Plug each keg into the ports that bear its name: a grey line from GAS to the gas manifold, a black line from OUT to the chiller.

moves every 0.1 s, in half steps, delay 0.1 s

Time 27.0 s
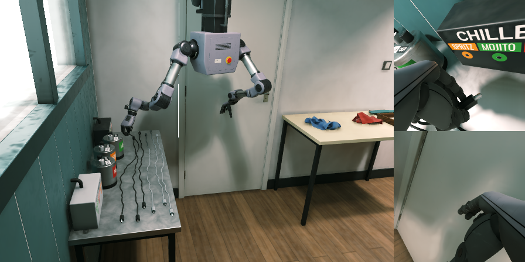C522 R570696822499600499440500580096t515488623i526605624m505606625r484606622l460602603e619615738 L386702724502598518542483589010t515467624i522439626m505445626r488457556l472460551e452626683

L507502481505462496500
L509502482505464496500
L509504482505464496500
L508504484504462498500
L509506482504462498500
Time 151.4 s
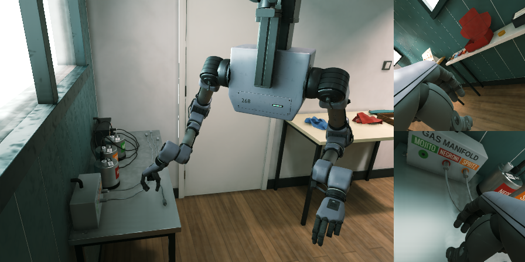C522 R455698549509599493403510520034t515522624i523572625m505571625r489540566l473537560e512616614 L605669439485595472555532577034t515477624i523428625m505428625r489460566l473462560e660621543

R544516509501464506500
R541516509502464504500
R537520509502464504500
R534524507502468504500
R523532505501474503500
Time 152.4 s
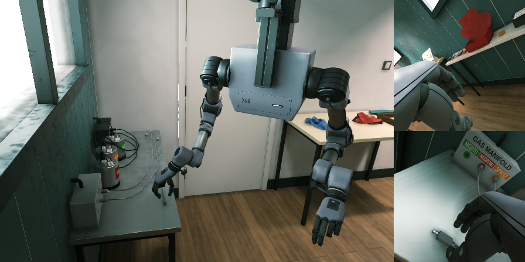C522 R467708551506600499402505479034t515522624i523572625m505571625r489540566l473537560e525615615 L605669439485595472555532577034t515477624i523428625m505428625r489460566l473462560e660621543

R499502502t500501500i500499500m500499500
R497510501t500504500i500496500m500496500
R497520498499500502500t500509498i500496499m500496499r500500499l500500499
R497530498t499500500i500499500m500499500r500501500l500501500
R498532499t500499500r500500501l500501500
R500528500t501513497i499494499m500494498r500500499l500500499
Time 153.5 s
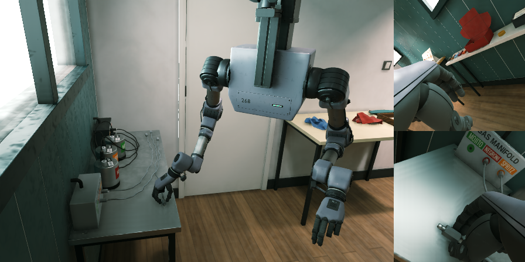C522 R467716551505600499402504479022t515529624i522566625m505566625r489540566l473537560e526619611 L605669439485595472555532577034t515477624i523428625m505428625r489460566l473462560e660621543

Rt500502500i500499500m500499500
Rt500505500i500495500m500495500
Rt500505500
Rt500504500i499495500m500495500
Rt500499500i500499500m500495500
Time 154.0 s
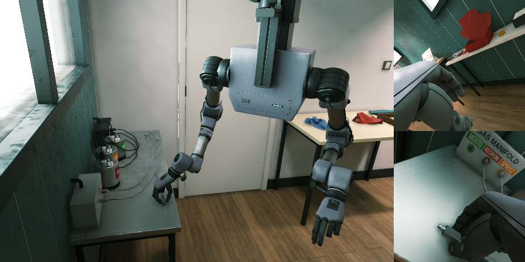C522 R466716551505600498402504479016t515531624i522563626m505562625r489540566l473538560e526619611 L605669439485595472555532577034t515477624i523428625m505428625r489460566l473462560e660621543

Rt500499500m500495500
Rm500495500
Rm500498500
Rt501512497i499493498m500496498r500500499l500500499
Rt502523492i499488496m500492495r500500497l500500497
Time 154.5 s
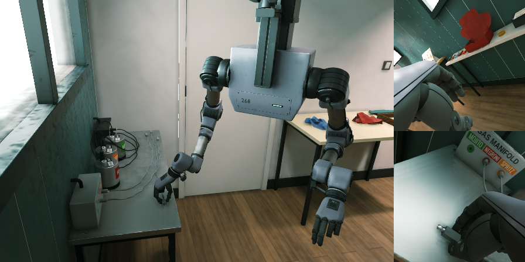C522 R466716551505600498402504479015t515530625i522562626m505557626r489540566l473538560e526619611 L605669439485595472555532577034t515477624i523428625m505428625r489460566l473462560e660621543

Rt503530487i499485494m500488493
Rt504529488i499485494m500487493r500500497l500500497
Rt504528488r500500497l500500498
Rr500500497l500500498
Rt504529488i499484494r500500497l500500498
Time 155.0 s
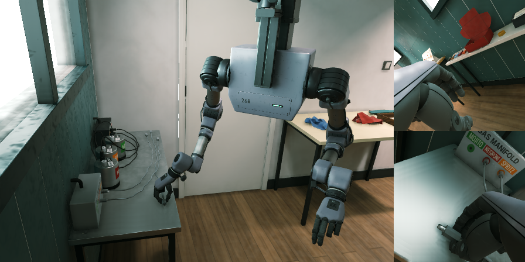C522 R467716551505600499402504479010t515533624i522561625m505556625r489540561l473538556e526619611 L605669439485595472555532577034t515477624i523428625m505428625r489460566l473462560e660621543

R500502500
Rr500501497l500501498
hold
hold
R500478500501504498500r500501499l500501498
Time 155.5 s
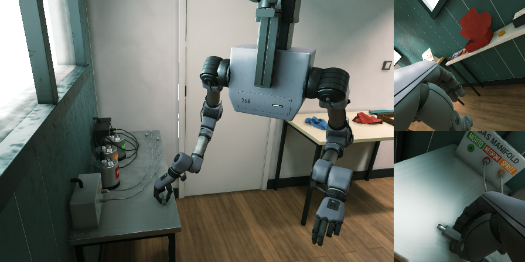C522 R467716551505600499402505479010t515533624i522561625m505556625r488541557l473539553e526619611 L605669439485595472555532577034t515477624i523428625m505428625r489460566l473462560e660621543

R498454499501510498500
R490438494499520497500
R481442486498528496500m500486493r500501499l500501499
R473460476496534495500
R467478470498538496500
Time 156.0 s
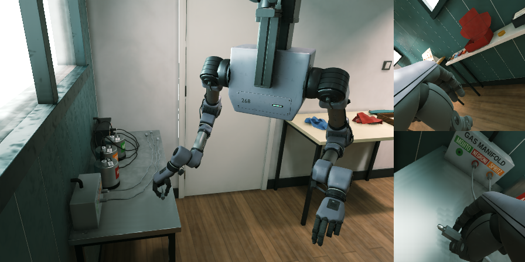C522 R464704549507600497400507495010t515533624i522561625m505556625r488542556l472540551e523617614 L605669439485595472555532577034t515477624i523428625m505428625r489460566l473462560e660621543

R466492472498538496500
R466494472498538496500
R465494473498538496500
R466494472498538496500
R466496472499538494500
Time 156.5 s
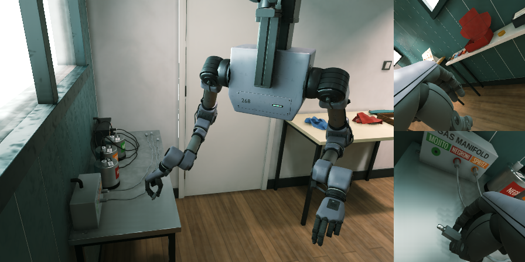C522 R455702542509599491405511528010t515533624i522561625m505556625r488543556l472540550e516625604 L605669439485595472555532577034t515477624i523428625m505428625r489460566l473462560e660621543

R465498473499538494500
R465498473498538496500
R468500475498538496500
R469502474496538495500
R468502473497536493500
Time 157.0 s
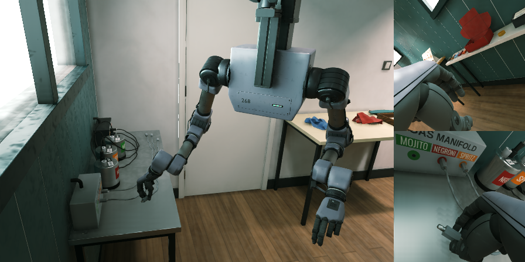C522 R447701535509598485420516558010t515533624i522561625m505556625r488543556l472540550e508632592 L605669439485595472555532577034t515477624i523428625m505428625r489460566l473462560e660621543

R466502474499538494500
R466502474498538496500
R469504474498538496500
R469504474496538495500
R469504474497538493500
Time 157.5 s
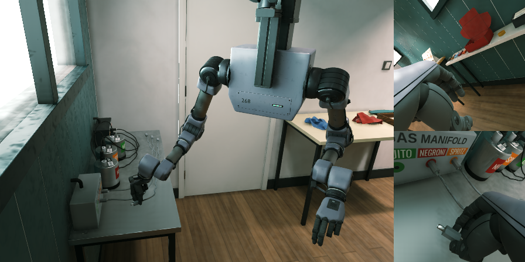C522 R439702528507598480445521581010t514533624i522561625m505556625r488543556l472540550e498635579 L605669439485595472555532577034t515477624i523428625m505428625r489460566l473462560e660621543

R468504475499538494500
R470504476498534496500
R473504479498532496500
R478504482498528496500
R482502484499522497500
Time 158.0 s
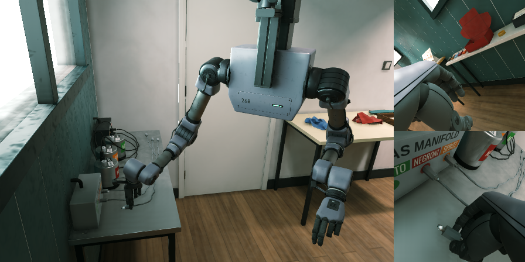C522 R431703522505597475474525593010t514533624i522561625m505556625r488543556l472540550e490636568 L605669439485595472555532577034t515477624i523428625m505428625r489460566l473462560e660621543

R491502492498512499500
R497500498500504500500
hold
hold
hold
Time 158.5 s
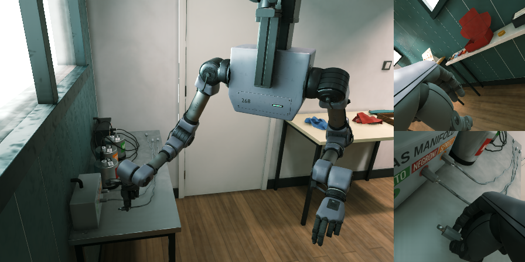C522 R429704520503597475481525595010t514533624i522561625m505556625r488543556l472540550e489635566 L605669439485595472555532577034t515477624i523428625m505428625r489460566l473462560e660621543

hold
R482500496500502500500
R460500492
R440496486500502500500
R436496486500504500500
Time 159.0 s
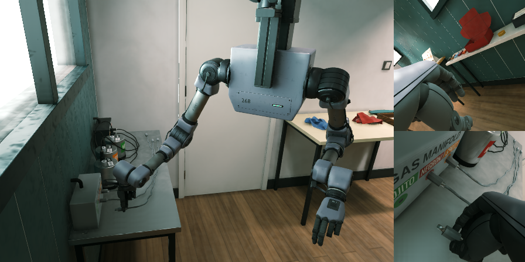C522 R422704519503597475482526595010t514533624i522561625m505556625r488543556l472540550e485634561 L605669439485595472555532577034t515477624i523428625m505428625r489460566l473462560e660621543

R440496486
R450498490
R460498492
R469498493
R477500495
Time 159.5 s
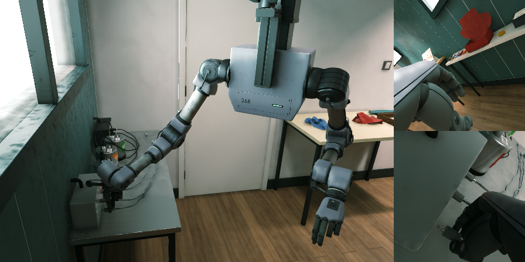C522 R410703516503597474483526595010t514533624i522561625m505556625r488543556l472540550e477631552 L605669439485595472555532577034t515477624i523428625m505428625r489460566l473462560e660621543

R483500497
R486498496499500502500
R484494495
R487494494498500503500
hold
